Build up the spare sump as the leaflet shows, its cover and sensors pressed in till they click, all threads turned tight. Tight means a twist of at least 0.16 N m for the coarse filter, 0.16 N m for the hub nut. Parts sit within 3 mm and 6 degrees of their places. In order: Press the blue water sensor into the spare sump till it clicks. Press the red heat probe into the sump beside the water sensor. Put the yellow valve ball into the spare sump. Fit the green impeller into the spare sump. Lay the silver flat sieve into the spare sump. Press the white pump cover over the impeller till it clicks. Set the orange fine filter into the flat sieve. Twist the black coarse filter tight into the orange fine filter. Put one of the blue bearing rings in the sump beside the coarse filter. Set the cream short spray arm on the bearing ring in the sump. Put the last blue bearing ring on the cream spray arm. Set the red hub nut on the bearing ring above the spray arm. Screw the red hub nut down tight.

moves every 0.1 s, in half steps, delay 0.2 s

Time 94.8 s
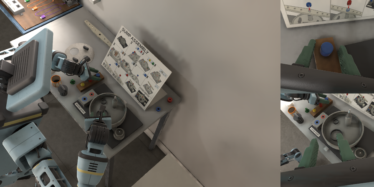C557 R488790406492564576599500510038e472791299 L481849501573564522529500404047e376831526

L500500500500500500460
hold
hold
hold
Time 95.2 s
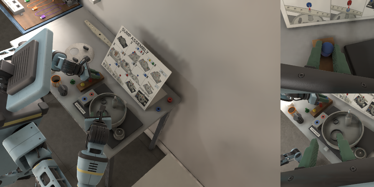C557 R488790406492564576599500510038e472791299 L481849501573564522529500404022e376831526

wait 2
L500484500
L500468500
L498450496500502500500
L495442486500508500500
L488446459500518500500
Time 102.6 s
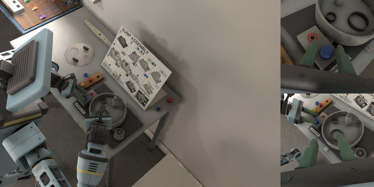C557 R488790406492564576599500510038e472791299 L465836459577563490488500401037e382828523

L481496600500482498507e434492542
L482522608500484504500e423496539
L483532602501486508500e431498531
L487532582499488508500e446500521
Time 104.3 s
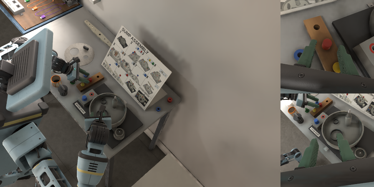C557 R488790406492564576599500510038e472791299 L469848492574567505507500400044e367830531

L508508499
hold
L500500500
L500500500500500502460
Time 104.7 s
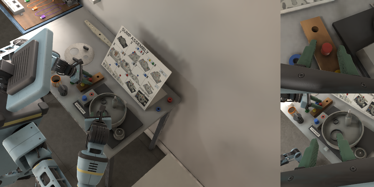C557 R488790406492564576599500510038e472791299 L471849492574567505507500400044e368831530

L500500500500500502460
L500500500500500500460
L500500500500500500473
hold
hold
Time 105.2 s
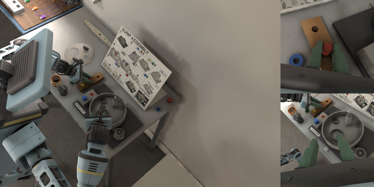C557 R488790406492564576599500510038e472791299 L471849492574567505507500400018e368831530

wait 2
L500484500
L500466500
L501444494500502500500e515468509
L503432484500504500500e525460506
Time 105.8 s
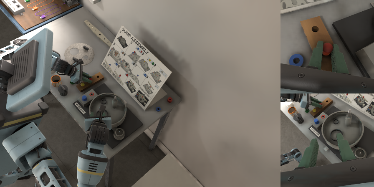C557 R488790406492564576599500510038e472791299 L471847492574567505507500400018e369829530

L506432453500508498500e538466496
L511450423500512500500
L515476402500514500500
L515498402500514500500
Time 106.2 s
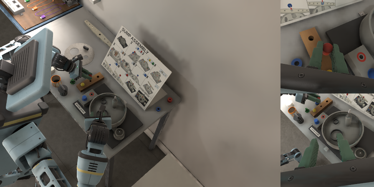C557 R487790406492564576599500510038e472791299 L471834485574567502502500400018e377823529

L513516422500512498500
L508522451500508498500
L504516476
L501506492498502500500
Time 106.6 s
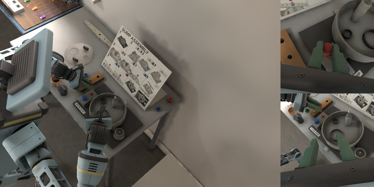C557 R488790406492564576599500510038e472791299 L475835466575567495493501400018e386825523

hold
hold
hold
L500504500
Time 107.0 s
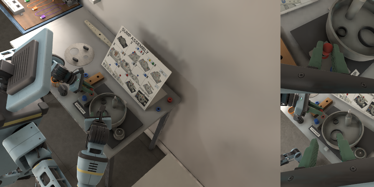C557 R488790406492564576599500510038e472791299 L475836465574567494492500400018e386825522

L500510500
L500512502
L500512502
L500512500
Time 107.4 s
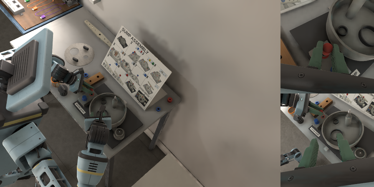C557 R488790406492564576599500510038e472791299 L475837465574567494492500400018e385826522

L500512500
L500510500
L500510500
L500512500
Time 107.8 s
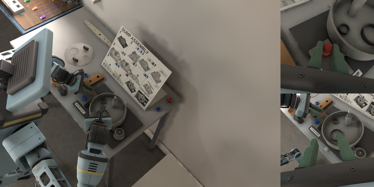C557 R488790406492564576599500510038e472791299 L475840465574567494492500400018e385828522

L500512500
L500514500
L500518500
L500520500
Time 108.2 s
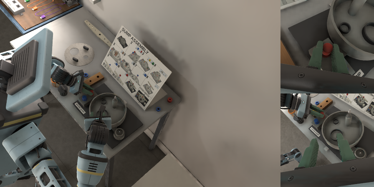C557 R487790406492564576599500510038e472791299 L475841465575566494492500400018e384829522

L500516500
L500516500
L502500500500500500500
L500500500500500502500
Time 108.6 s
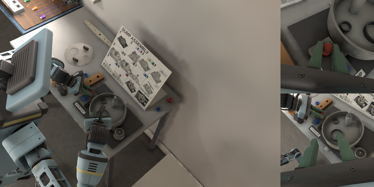C557 R487790406492564576599500510038e472791299 L475843465575565494492500400018e383830522

hold
hold
hold
hold
L500506500500500502500
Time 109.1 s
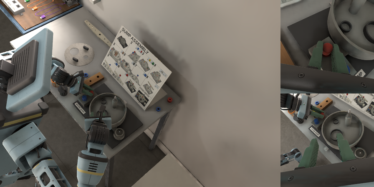C557 R487790406492564576599500510038e472791299 L475843465575566494492500400018e384830521

L500512500
L500520500
L500528500
L500534502
L500536502
hold
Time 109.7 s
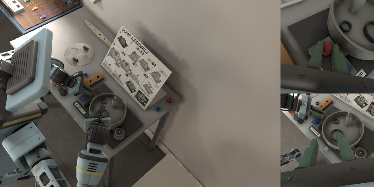C557 R487790406492564576599500510038e471791299 L475844465576565494492500400018e383831521

L500530500501500506500
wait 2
L500522500
L500514500
L500506500
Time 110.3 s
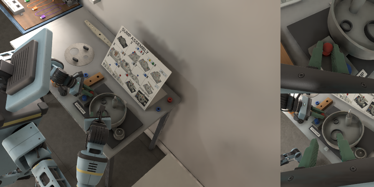C557 R487790406492564576599500510038e471791299 L475844465577564494492500400018e382831521

L500498500
hold
hold
L498496500500500500515
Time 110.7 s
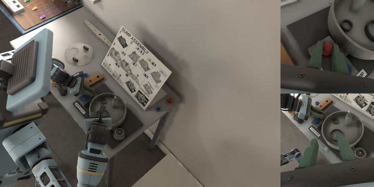C557 R488790406492564576599500510038e472791299 L475844465575566494492500400018e383831521

hold
hold
hold
hold
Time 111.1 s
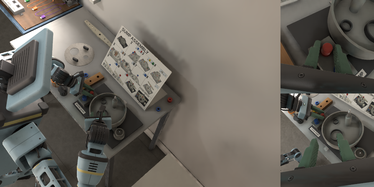C557 R488790406492564576599500510038e472791299 L475843465575566494492500400033e383830521

hold
L502484500
L500468504500502502500
L484456518500516504500
L463454536503534506500
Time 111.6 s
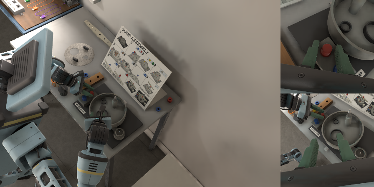C557 R488790406492564576599500510038e472791299 L474839466574567492490500401033e384828522

L447472555503548508500
L438494570503556510513
L435512576503558510500
L434518572503556508500
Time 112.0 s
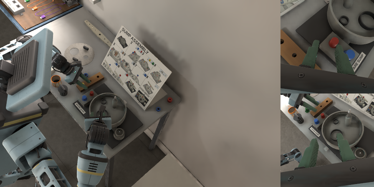C557 R488790406492564576599500510038e471791299 L465834476565571473461500408035e371821533

L447520557503544506500
L461518538504530504500
L480512518502516504500
hold
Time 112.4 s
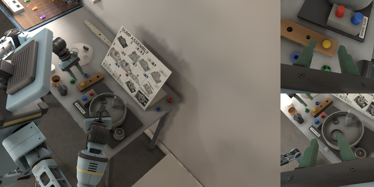C557 R488790406492564576599500510038e471791299 L453838489550574455433500426046e357820538

hold
hold
L506508495
L511518489
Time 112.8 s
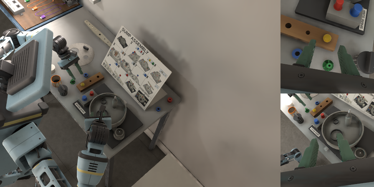C557 R488790406492564576599500510038e472791299 L452838489549574454432500427046e357820538

L516526482
L522530480
L524532478502500498500
L522532478
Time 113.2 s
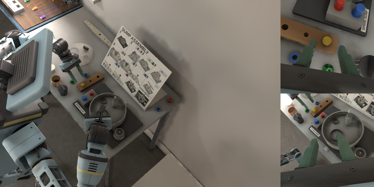C557 R488790406492564576599500510038e472791299 L456843486549574454432500427046e360822536

L516526482
L511516489
L505508493
hold
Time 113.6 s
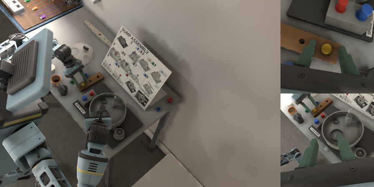C557 R488790406492564576599500510038e472791299 L460848482549574455432501427046e363825534

hold
L500500502500500500460
L500500502500500500460
L500500500500500500460
L500500500500500500469
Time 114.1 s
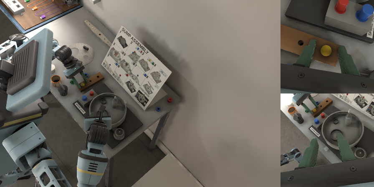C557 R488790406492564576599500510038e472791299 L460849482549574455432501427038e364826534

hold
hold
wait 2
L500484500
L502466498e509476505
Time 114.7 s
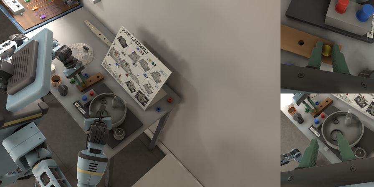C557 R488790406492564576599500510038e472791299 L460849482549574455432501427020e364826534

L511442489
L522430478
L543434462
L561446444
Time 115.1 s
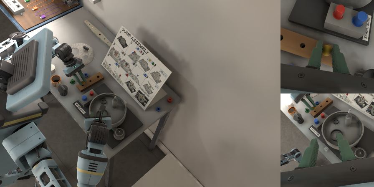C557 R487790406492564576599500510038e471791299 L461840481550574455432501427020e368820534

L570460433
L572470431498500500500
L572482427
L570494427
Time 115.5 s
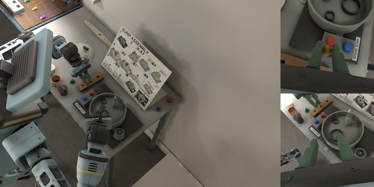C557 R488790406492564576599500510038e471791299 L474829469549575455432500427020e386814526

L566518436
L557542446500498500500
L536552473
L515548493
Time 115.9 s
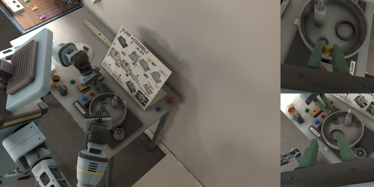C557 R488790406492564576599500510038e471791299 L490832453549575454432500427020e400813514

L502528504
hold
hold
hold
